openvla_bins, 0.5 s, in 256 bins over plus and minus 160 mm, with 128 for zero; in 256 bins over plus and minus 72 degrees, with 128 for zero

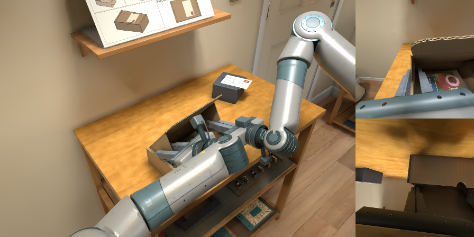R 114 17 901, -60 -17 78, -77 37 -52, 2. L -38 97 794, -59 7 81, 67 -52 53, 24. Base. Camera 668, -3 -78 -62

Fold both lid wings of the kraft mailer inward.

128 128 128 128 128 128 0 150 133 101 126 129 129 48 128 128 128
